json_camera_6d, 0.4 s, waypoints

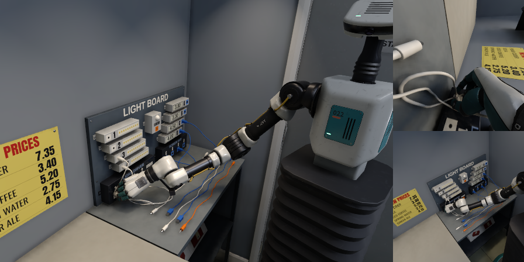R -303 267 1047, -74 43 51, -44 26 -86, 9, tips 14 30 124, 15 64 125, 7 44 74, -10 41 66, -22 39 60. Base. Camera 701, 6 -92 -38
{"arm": {"position": [-0.303, 0.267, 1.047], "rotation": [0.506, 0.862, 0.001, -0.442, 0.261, -0.859], "gripper": 0.009, "thumb": [0.014, 0.030, 0.124], "index": [0.015, 0.064, 0.125], "middle": [0.007, 0.044, 0.074], "ring": [-0.010, 0.041, 0.066], "little": [-0.022, 0.039, 0.060]}, "base": [0.000, 0.000, 0.000]}

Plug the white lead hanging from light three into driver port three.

{"arm": {"position": [-0.301, 0.268, 1.045], "rotation": [0.506, 0.863, 0.002, -0.441, 0.261, -0.859], "gripper": 0.008, "thumb": [0.015, 0.032, 0.124], "index": [0.015, 0.061, 0.125], "middle": [0.007, 0.044, 0.074], "ring": [-0.010, 0.041, 0.066], "little": [-0.022, 0.039, 0.060]}, "base": [0.000, 0.000, 0.000]}
